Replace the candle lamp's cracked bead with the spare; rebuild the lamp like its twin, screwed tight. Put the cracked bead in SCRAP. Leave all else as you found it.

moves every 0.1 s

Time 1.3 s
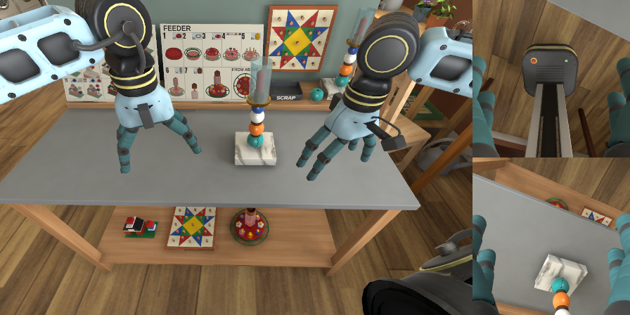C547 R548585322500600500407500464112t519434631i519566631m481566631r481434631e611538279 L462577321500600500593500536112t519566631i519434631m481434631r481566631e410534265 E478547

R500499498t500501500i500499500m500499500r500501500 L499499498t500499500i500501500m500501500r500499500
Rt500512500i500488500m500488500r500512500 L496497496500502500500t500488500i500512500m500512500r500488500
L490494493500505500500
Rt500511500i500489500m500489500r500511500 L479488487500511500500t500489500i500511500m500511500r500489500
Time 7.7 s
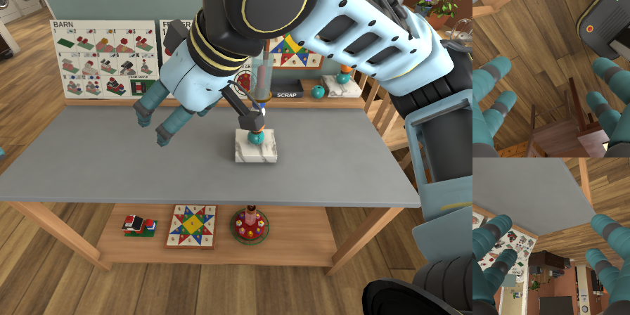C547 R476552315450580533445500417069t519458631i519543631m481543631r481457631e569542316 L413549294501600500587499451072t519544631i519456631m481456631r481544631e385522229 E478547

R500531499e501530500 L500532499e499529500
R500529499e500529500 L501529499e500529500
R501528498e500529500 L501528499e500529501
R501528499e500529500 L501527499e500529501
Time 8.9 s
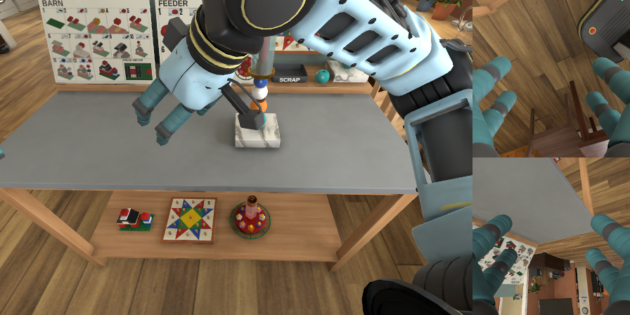C547 R476551315450580533445500417069t519458631i519543631m481543631r481457631e569541316 L413549294501600500587499451072t519544631i519456631m481456631r481544631e385522229 E478547

B513495486
R501501501 B525490474
B535486463
B544482454
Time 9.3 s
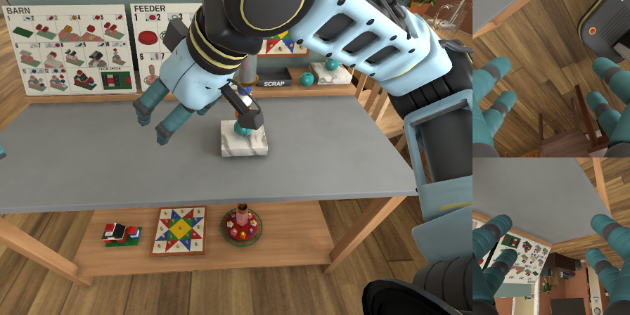C547 R476551315450580533444500417069t519458631i519543631m481543631r481457631e567542315 L413549295501600500587499450072t519544631i519456631m481456631r481544631e385522225 E478547

B549479448
B553477444
B553476443
B552477444
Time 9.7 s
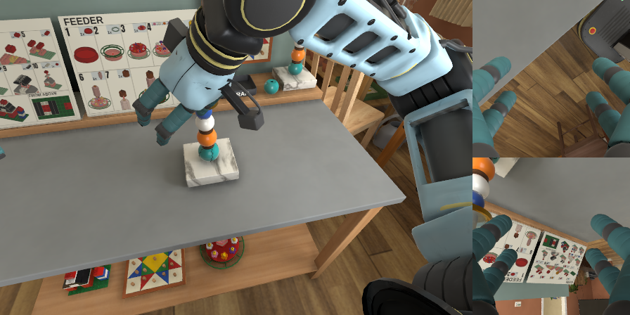C547 R476552315450580533445500417069t519458631i519543631m481543631r481457631e567541314 L413549294501600499587499451072t519544631i519456631m481456631r481544631e385522223 E478547

B547479448
B541483455
B533487465
B524491475
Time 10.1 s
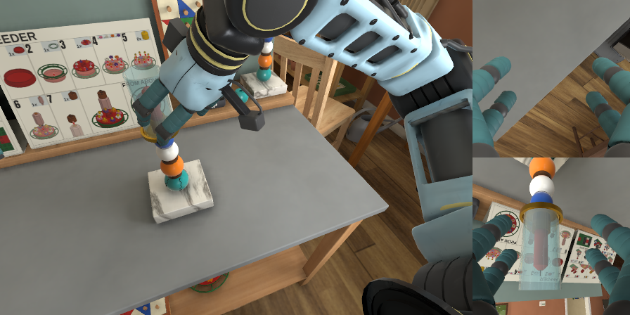C547 R476551314450580533445500417069t519458631i519543631m481543631r481457631e568541314 L414548293500600499587499451072t519544631i519456631m481456631r481544631e385522225 E478547

B512495487
hold
hold
hold
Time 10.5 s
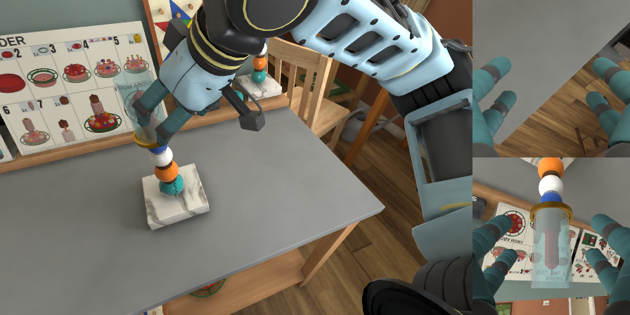C547 R476551314450580533445500417069t519458631i519543631m481543631r481457631e569541316 L414548294500600500587500451072t519544631i519456631m481456631r481544631e385522229 E478547

hold
hold
hold
hold
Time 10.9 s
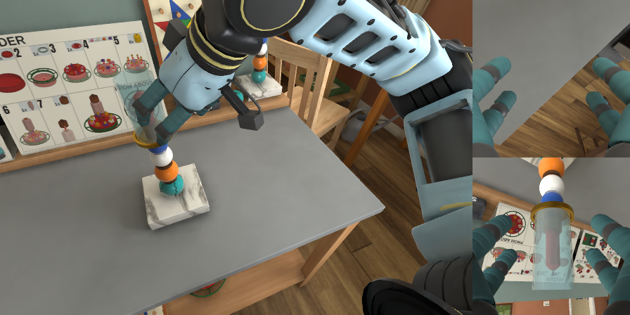C547 R476551314450580533445500417069t519458631i519543631m481543631r481457631e569541315 L413549294501600499587499451072t519544631i519456631m481456631r481544631e385522229 E478547

hold
hold
hold
hold
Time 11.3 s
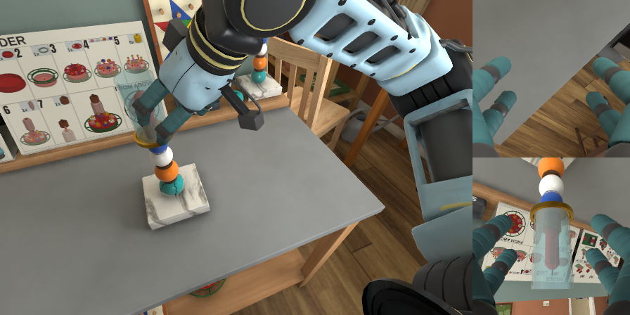C547 R476551315450580533445500417069t519458631i519543631m481543631r481457631e569541316 L413549294501600500587499451072t519544631i519456631m481456631r481544631e385522229 E478547

E508493
E525478
E541465
E542464
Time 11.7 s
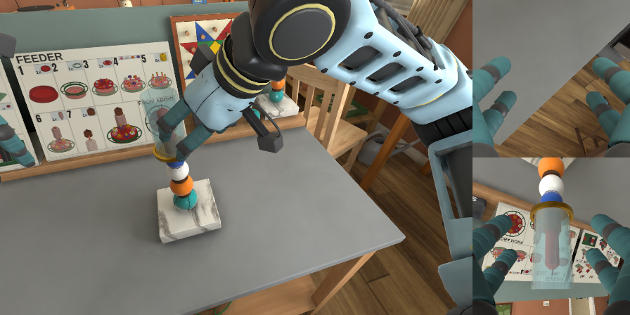C543 R483553315453580537438500421069t519458631i519543631m481543631r481457631e576543309 L419550300500600500583499444072t519544631i519456631m481456631r481544631e386523237 E483543

hold
hold
hold
hold
hold
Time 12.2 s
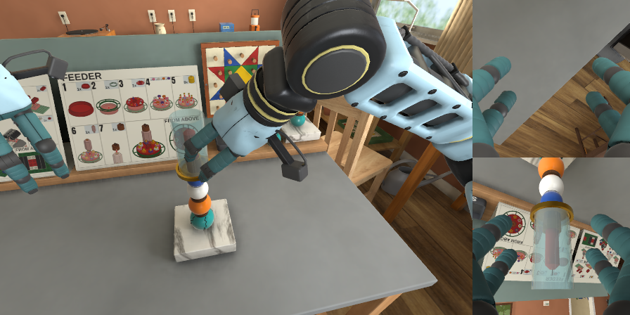C538 R492555316457580541431500428069t519458631i519543631m481543631r481457631e584545300 L427552307500600500577499436072t519544631i519456631m481456631r481544631e388526248 E489538

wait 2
R495500504 L501499499500501500500t500489500i500511500m500511500r500489500
R488502510 L501499499501503500500t500487500i500512500m500512500r500488500
R479504519 L500499499501506501500t500488500i500512500m500512500r500488500
R472506525 L500500499501508500500t500497500i500505500m500505500r500495500
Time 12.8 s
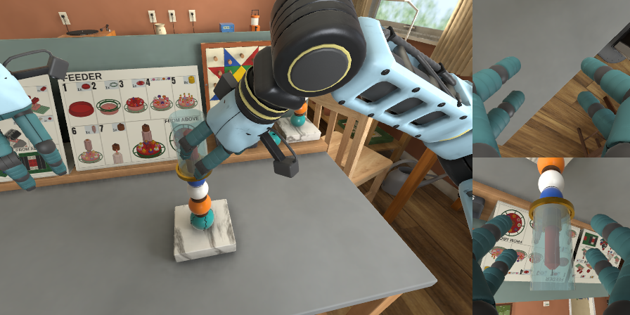C538 R489556319457580541431500428069t519458631i519543631m481543631r481457631e581545302 L427552307500600500575500434050t519532631i519466631m481466631r481534631e387526248 E489538

R470506527 L500500499500509500500t500498500i500503500m500503500r500496500
R472506525 L500500499500509500500t500496499i500505499m500505499r500495499
R480505518 L501500499500509500500t500500501i500501500m500501500r500499500
R488503511t500505500i500494500m500494500r500506500 L501499498500509500500t500496500i500507499m500507499r500494499e501497499
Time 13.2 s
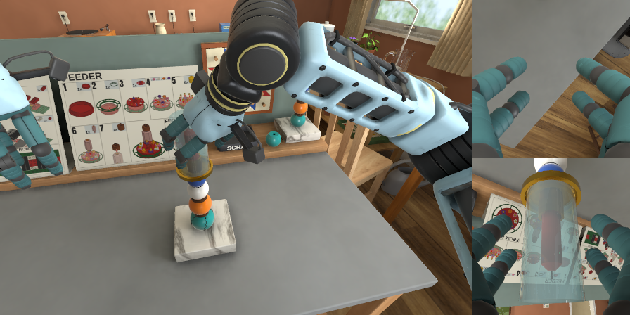C538 R481558326457580541431500428069t519458631i519543631m481543631r481457631e573546304 L427552307500600500569500428043t519530630i519470631m481470631r481529631e387526248 E489538

R495501505501499501500t500512500i500488500m500488500r500512500 L501499498500510500500t500501500i500499500m500499500r500501500
R499500501501497501500i500488500m500488500r500512500 L501499498500510500500
Rt500501500i500498500m500498500r500502500 L501499499500510500500
Rt500504499i500493499m500493499r500507499 L501500499500510500500
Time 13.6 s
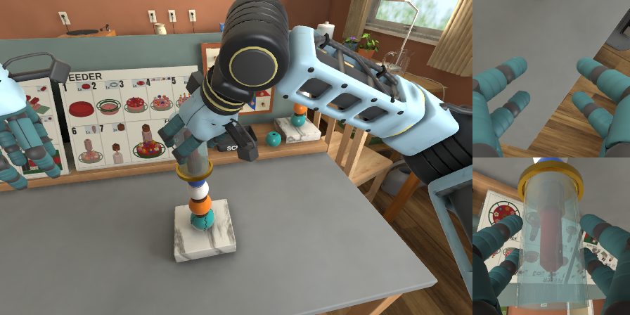C538 R479558328456580541432500427050t519467631i519533631m481533631r481467631e572547305 L427553307500600500560500420044t519530631i519471631m481471631r481529631e387526247 E489538

Rt500507498i500488498m500488498r500512498 L501500500500510500500
Rt500511498i500484497m500483497r500516497 L501500499500509500500
Rr500515497 L501499499500509500500
R501498499 L501499499500509500500
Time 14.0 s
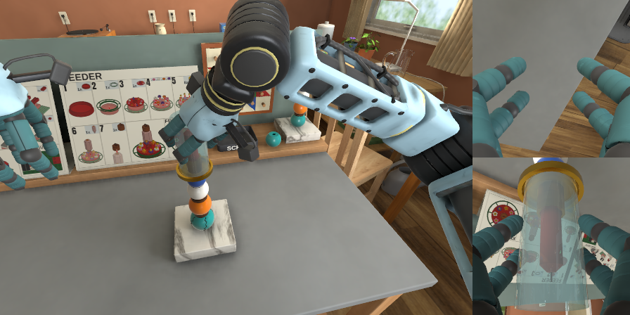C538 R479559328455580541433500426046t519469631i519531631m481531631r481469631e573547305 L427553307500600500551500414044t519530631i519470631m481470631r481530631e387526248 E489538

R501492499m500486497 L500499499500510500500
R500484499 L500500499500510500500
R500468499 L500500499500510500500e501498499
R500455499 L501499498500510500500
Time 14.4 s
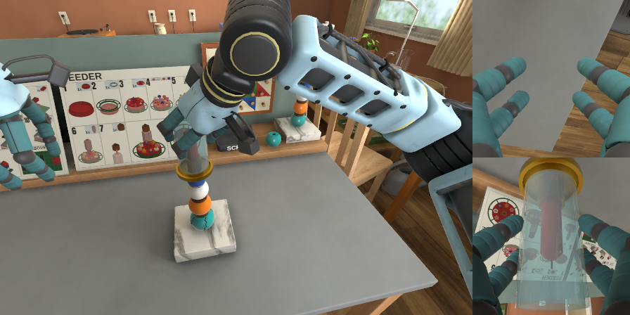C538 R479556328455580540433500426046t519469631i519531631m481531631r481469631e572545304 L427553307500600500543500410044t519530631i519470631m481470631r481530631e387527248 E489538

R501444498 L501499498501509500500e502495497
R503442499 L501499498500509500500
R510449501500501500500 L501499499500509500500
R520460504500503500500 L501500499500510500500
